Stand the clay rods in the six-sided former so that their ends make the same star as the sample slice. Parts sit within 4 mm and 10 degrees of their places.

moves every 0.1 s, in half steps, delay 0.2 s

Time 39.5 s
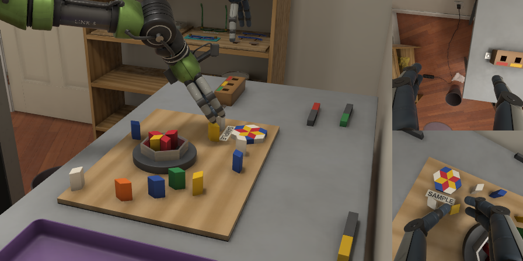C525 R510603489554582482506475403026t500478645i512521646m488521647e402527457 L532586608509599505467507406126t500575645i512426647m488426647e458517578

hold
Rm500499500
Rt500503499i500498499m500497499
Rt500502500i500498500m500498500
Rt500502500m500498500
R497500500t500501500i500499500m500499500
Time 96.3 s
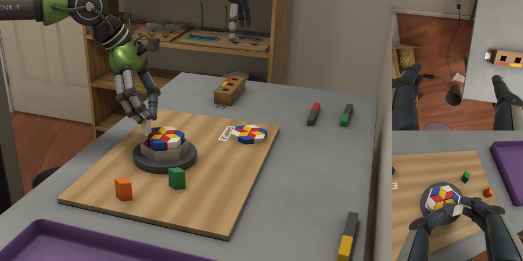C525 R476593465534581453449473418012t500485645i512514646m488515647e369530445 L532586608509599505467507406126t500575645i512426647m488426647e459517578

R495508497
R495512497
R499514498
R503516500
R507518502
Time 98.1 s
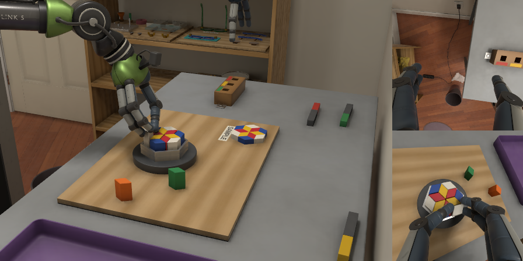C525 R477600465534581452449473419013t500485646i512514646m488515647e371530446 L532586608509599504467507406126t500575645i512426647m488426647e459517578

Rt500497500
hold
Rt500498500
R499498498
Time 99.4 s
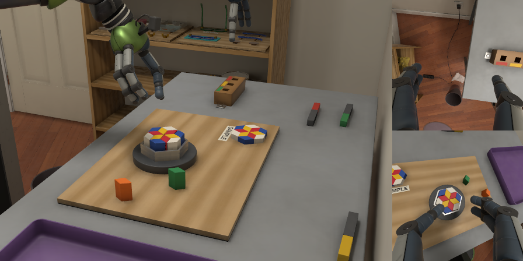C525 R477583471534581452449473418049t500466645i512532646m488533647e370530445 L532586608509599505467507406126t500575645i512426647m488426647e459517578

hold
R496498508
hold
hold
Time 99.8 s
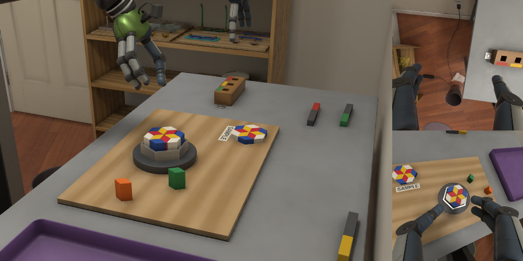C525 R477580478534581452448473419050t500466645i512532646m488533647e374530447 L532586608509599504467507406126t500575645i512426647m488426647e459517578

hold
hold
hold
hold
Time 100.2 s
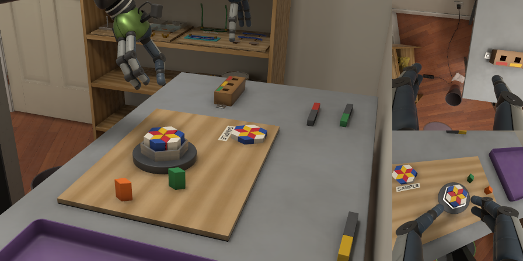C525 R477580478534581452448473419050t500466645i512532646m488533647e375530447 L532586608509599505467507406126t500575645i512426647m488426647e459517578

hold
hold
hold
hold
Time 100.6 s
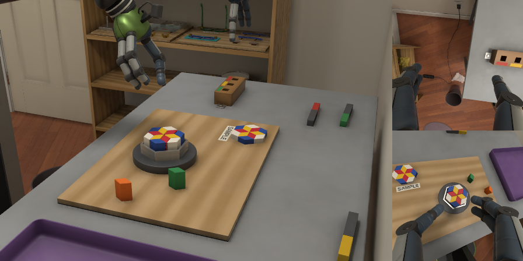C525 R477580478534581452448473419050t500466645i512532646m488533647e375530447 L532586608509599505467507406126t500575645i512426647m488426647e459517578

hold
hold
hold
hold
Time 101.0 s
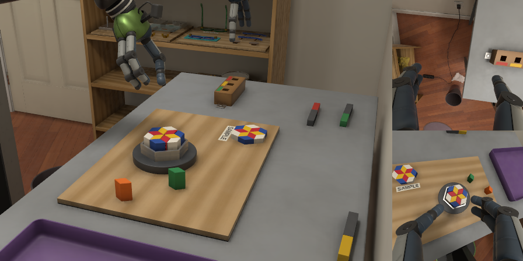C525 R477580478534581452448473419050t500466645i512532646m488533647e375530447 L532586608509599505467507406126t500575645i512426647m488426647e459517578

done
